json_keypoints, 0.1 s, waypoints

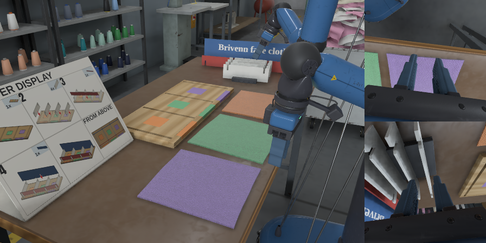R 138 -632 132, 37 -20 -91, 49 87 1, 30. L 400 220 129, 6 -5 -100, 64 77 0, 30. Base. Camera 708 812 527, -13 -89 -44, -99 15 -1
{"right": {"points": [93.3, -607.8, 240.9, 125.7, -653.7, 131.9, 150.1, -609.7, 132.2]}, "left": {"points": [393.4, 226.5, 248.8, 416.3, 239.8, 129.1, 384.1, 201.1, 129.2]}, "base": [0.0, 0.0, 0.000]}

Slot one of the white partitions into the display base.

{"right": {"points": [121.3, -622.2, 210.8, 154.0, -668.2, 101.9, 178.1, -624.1, 102.1]}, "left": {"points": [394.7, 226.3, 247.8, 417.5, 239.7, 128.0, 385.3, 200.9, 128.2]}, "base": [0.3, -0.6, 0.000]}
